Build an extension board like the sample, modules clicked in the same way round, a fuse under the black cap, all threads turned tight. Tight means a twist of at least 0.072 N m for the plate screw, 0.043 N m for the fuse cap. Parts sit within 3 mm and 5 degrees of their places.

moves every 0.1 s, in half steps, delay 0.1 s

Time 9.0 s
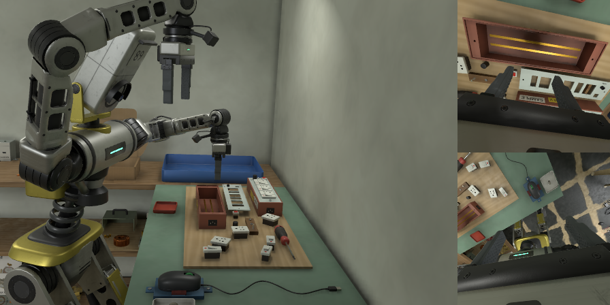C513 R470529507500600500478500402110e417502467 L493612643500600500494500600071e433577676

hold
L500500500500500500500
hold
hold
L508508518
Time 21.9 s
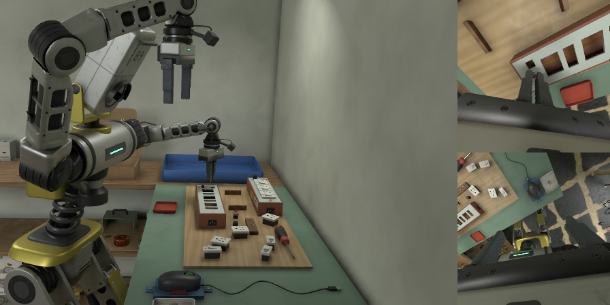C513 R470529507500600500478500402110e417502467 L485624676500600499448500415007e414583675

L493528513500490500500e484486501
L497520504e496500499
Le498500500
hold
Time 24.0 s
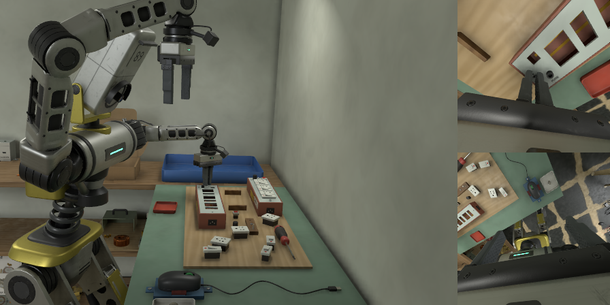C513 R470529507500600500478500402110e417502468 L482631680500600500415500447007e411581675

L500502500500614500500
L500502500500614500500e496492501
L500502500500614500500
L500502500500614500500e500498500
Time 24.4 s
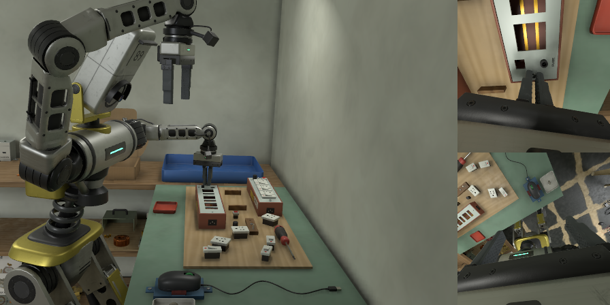C513 R470529507500600500478500402110e417502467 L483631681500600500405500530007e411579676

L500502500500614500500
L500502500500614500500e500500500
L500502500500614500500
L500502500500614500500e500500500
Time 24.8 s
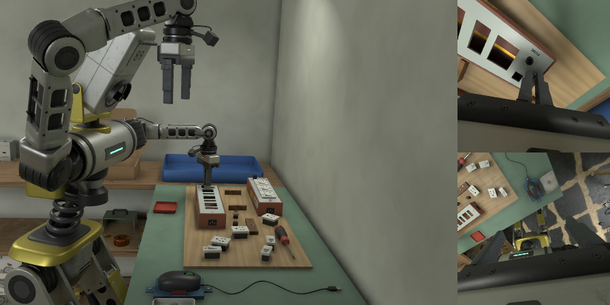C513 R470529507500600500478500402110e416502467 L483631680500600500460500592007e411579676

L500500500500614500500
L500500500500614500500
L500500500500614500500e502498500
L500500500500614500500
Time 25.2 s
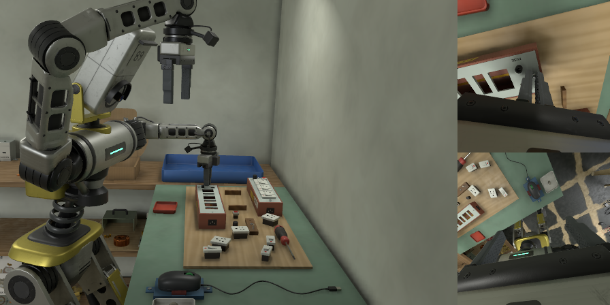C513 R470529507500600500478500402110e417502467 L483631680500600500543500590007e411577676

L500500500500614500500e500498500
L500500500500614500500
L500500500500614500500e502498500
L500500500500614500500
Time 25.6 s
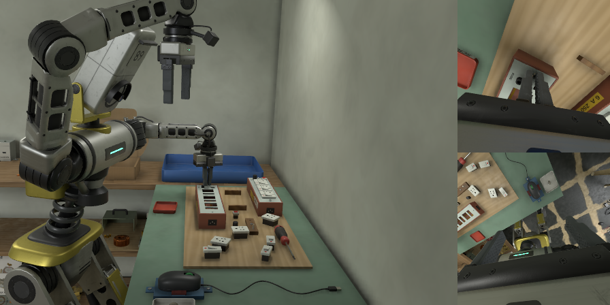C513 R470529507500600500478500402110e417502467 L483631680500600500597500526007e410577676

L500500500500614500500e502498500
L500500500500614500500
L500500500500614500500e502498500
L500500500500614500500
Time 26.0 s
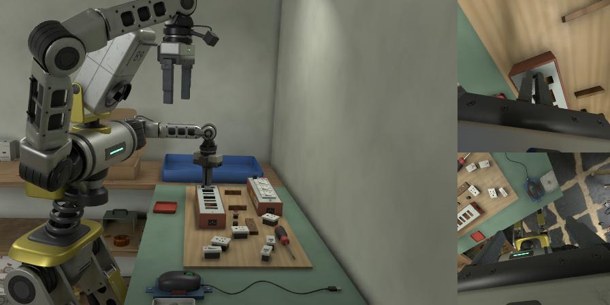C513 R470529507500600500478500402110e417502467 L482631680500600500583500444007e410576676

L500500500500608500510e502498500
L500500500500568500506
hold
hold
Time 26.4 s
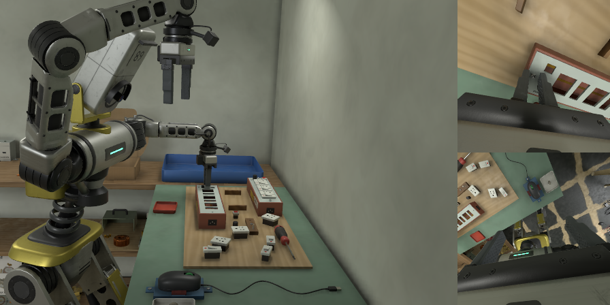C513 R470529507500600500478500402110e417502467 L482631680500600500525500403013e410576676

L500500500500500500500
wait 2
L500500500500450500500
L500500500500400500500e500502500
L500500500500384500500
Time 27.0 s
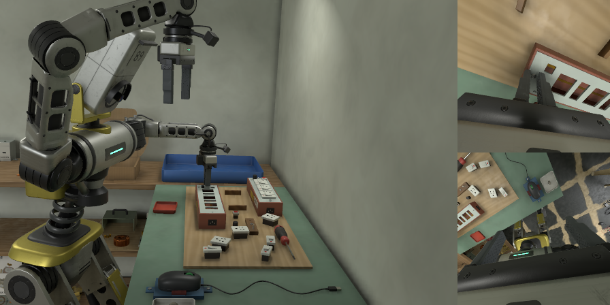C513 R470529507500600500478500402110e417502467 L482631680500600500538500407013e410575676

L500500500500382500500e502510498
L500498500500382500500
L500500500500382500500
L500502500500382500500e502504500
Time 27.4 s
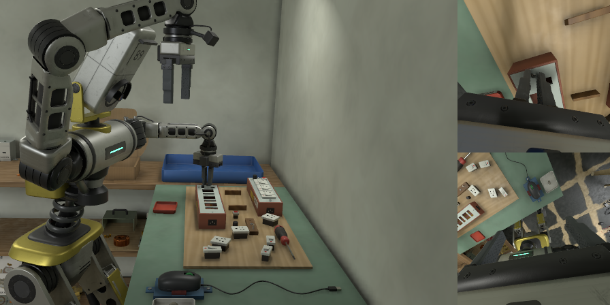C513 R470529507500600500478500402110e416501467 L483631680500600500596500470013e410576676

L500500500500382500500
L500498500500382500500e498506500
L500498500500382500500
L500500500500380500500e502510498
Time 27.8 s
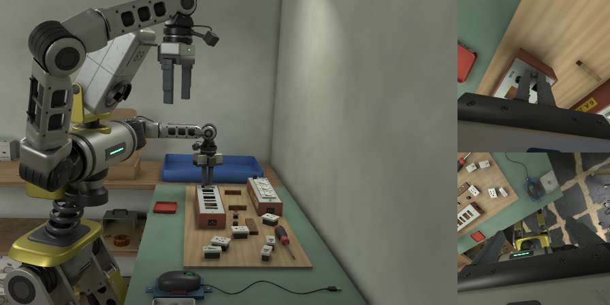C513 R470529507500600500478500402110e417502468 L482631680500600500583500556013e410577676

L500502500500380500500
L500502500500382500500
L500500500500382500500e500506500
L500498500500382500500
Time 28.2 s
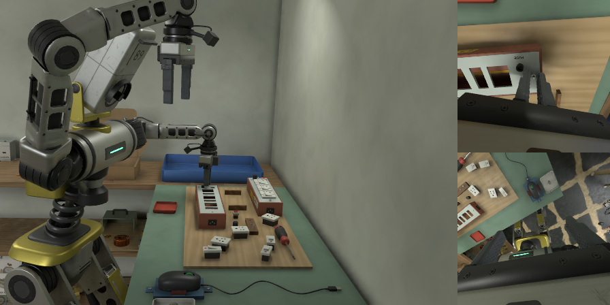C513 R470529507500600500478500402110e416501467 L482631680500600500509500600013e411577676

L500500500500382500500e498506500
L500500500500382500500
L500500500500382500500e502510498
L500500500500382500500
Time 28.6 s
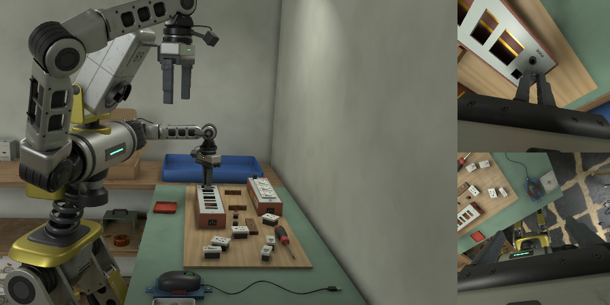C513 R470529507500600500478500402110e417502468 L482631680500600500428500569013e411579676

L500500500500382500500e502508498
L498502500500382500500
L500500500500382500500e498504500
L500500500500382500500
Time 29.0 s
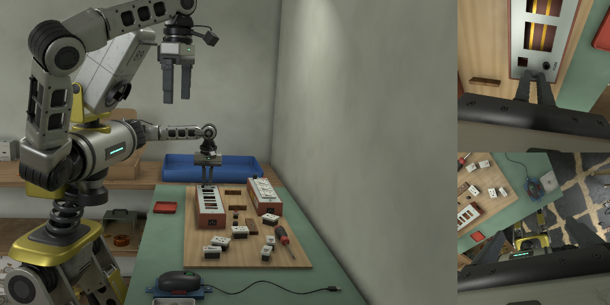C513 R470529507500600500478500402110e417501467 L482631680500600500401500488013e410580675

L502498500500382500500e504510499
L500500500500382500500
L500500500500388500487e504508499
L500500500500430500500
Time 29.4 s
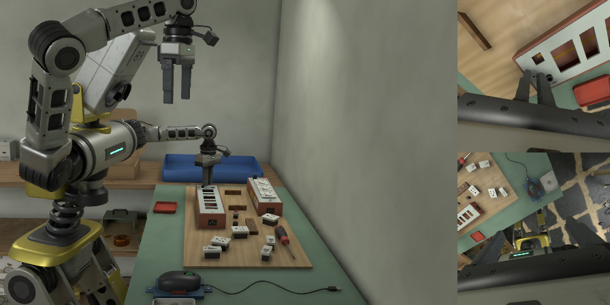C513 R470529507500600500478500402110e417502467 L483631680500600500447500415013e411582675

L500500500500476500500
hold
L500500500500508500500
L500500500500550500500
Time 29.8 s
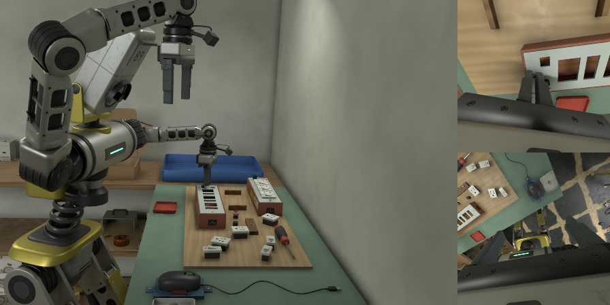C513 R470529507500600500478500402110e417502467 L482631680500600500476500403007e411582675

L500500500500594500500e498492502
L500500500500614500500e504498501
L500500500500618500500
L500500500500618500500e504496501
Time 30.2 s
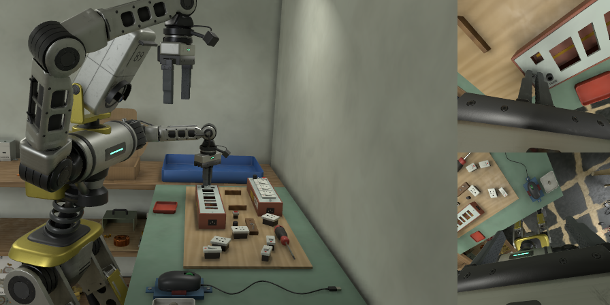C513 R470529507500600500478500402110e417502468 L482631681500600500426500432007e411581675

L500500500500618500500
L500500500500620500500e502496500
L500500500500620500500
L500500500500618500500e498492502
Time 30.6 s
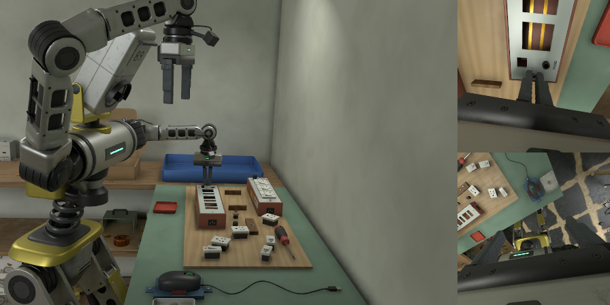C513 R470529507500600500478500402110e417502467 L483631681500600500401500515007e411580675

L500500500500618500500
L500500500500618500500e500498500
L500500500500618500500
L498500500500618500500e500498500
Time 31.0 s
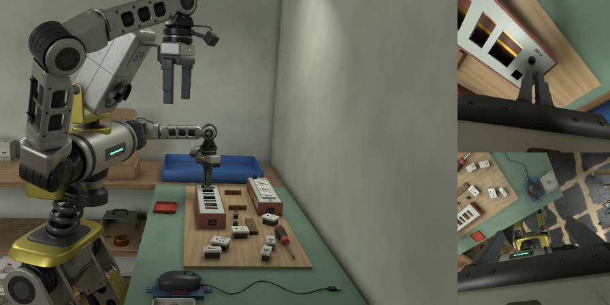C513 R470529507500600500478500402110e417502468 L483631681500600500450500586007e411579676

L498500500500618500500
L500500500500618500500e500500500
L500500500500620500500
L500500500500620500500e502498500
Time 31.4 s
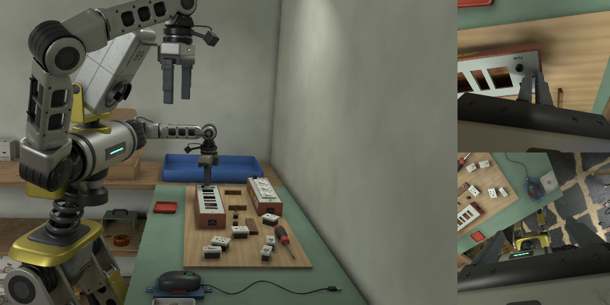C513 R470529507500600500478500402110e417502467 L483631680500600500535500594007e411578676

L500500500500618500500
L500500500500618500500e500498500
L500500500500618500500
L500500500500618500500e500498500
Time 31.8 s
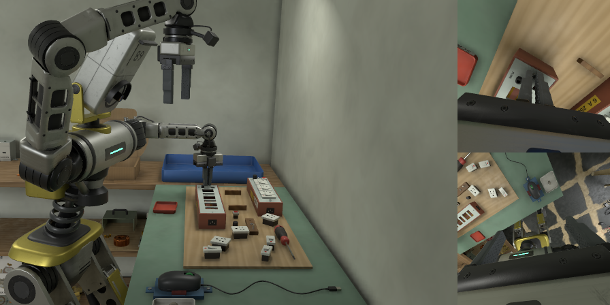C513 R470529507500600500478500402110e417502467 L483631680500600500595500531007e411577676

L500500500500618500500
L500500500500618500500e502498500
L500500500500620500500
L500500500500620500500e502498500
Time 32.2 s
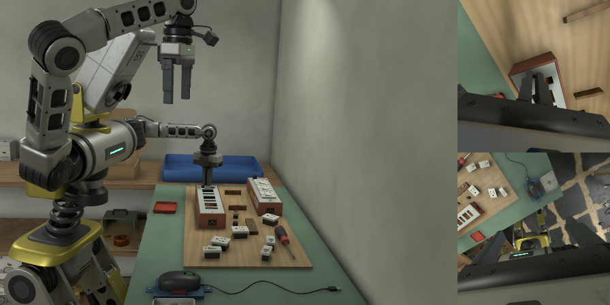C513 R470529507500600500478500402110e417502467 L482631680500600500584500446007e411576676

L500500500500610500510
L500500500500568500506
L500500500500524500500
L500500500500504500500
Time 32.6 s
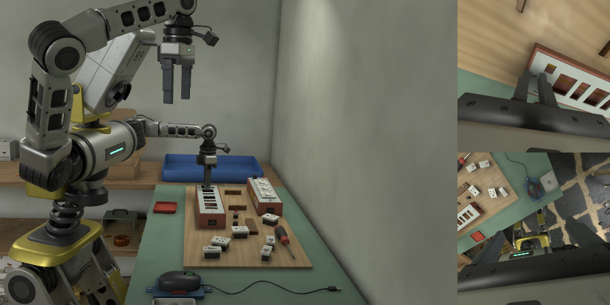C513 R470529507500600500478500402110e417502467 L482631680500600500525500403013e410575676

hold
hold
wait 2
L500500500500450500500e498504500
L502500500500400500500
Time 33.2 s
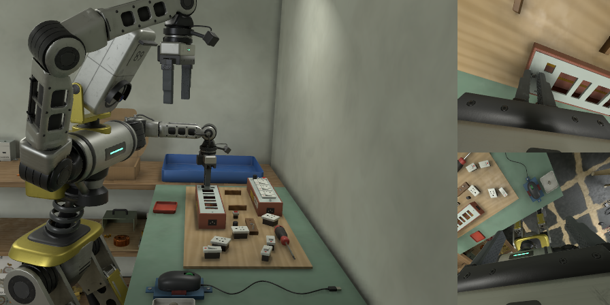C513 R470529507500600500478500402110e417502467 L482631680500600500528500404013e410575676

L500500500500384500500e498504500
L500500500500382500500
L500500500500382500500e498506500
L500500500500382500500
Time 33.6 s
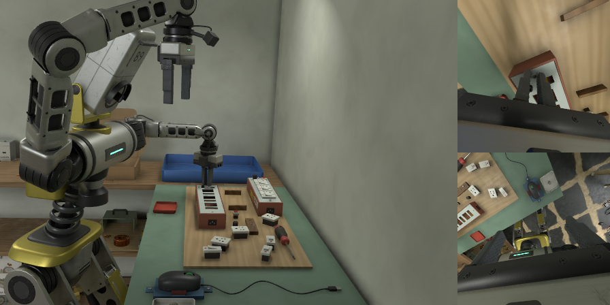C513 R470529507500600500478500402110e417502468 L482631680500600500592500460013e411576676

L500500500500382500500e500510498
L500500500500382500500
L500500500500382500500e500504500
L500500500500382500500
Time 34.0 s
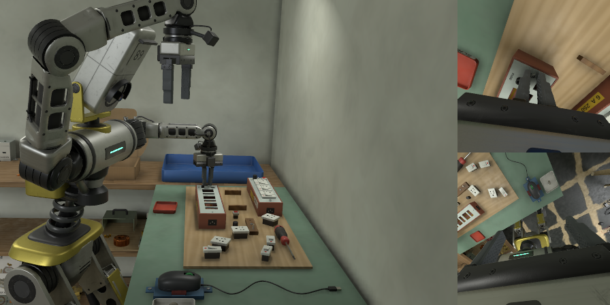C513 R470529507500600500478500402110e416501467 L482631680500600500589500546013e411577676

L500500500500380500500e498504500
L500500500500380500500
L500500500500382500500e502510498
L500500500502382500500
